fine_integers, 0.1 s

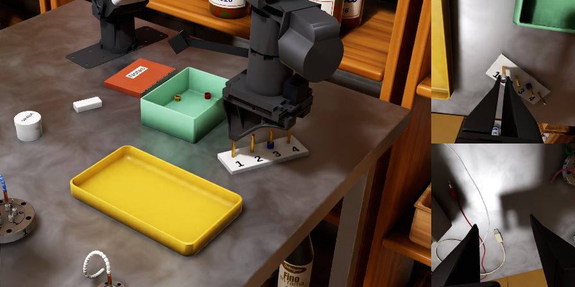R 399 -294 115, -9 2 -100, 2 100 1, 75. L 461 172 53, -3 1 -100, -11 99 2, 9. Camera 956 -425 547, -55 62 -55, 73 68 3
39902,-29437,11535,-306,-30531,-229,7500,46063,17190,5277,1645,-31081,-211,886

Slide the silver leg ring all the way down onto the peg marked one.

39901,-29433,11533,-304,-30530,-229,7500,45973,17274,5083,1427,-31014,-246,558
